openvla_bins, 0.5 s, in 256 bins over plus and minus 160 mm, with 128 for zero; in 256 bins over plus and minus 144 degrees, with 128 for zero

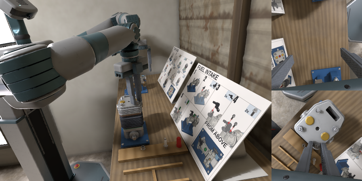R 2 38 679, 13 91 40, 74 -35 57, 21. L 14 -113 949, 13 91 39, -99 14 -1, 126. Base. Camera 493, -13 -91 -39

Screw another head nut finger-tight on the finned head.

128 128 128 132 155 139 0 128 128 128 128 128 128 251 128 128 128
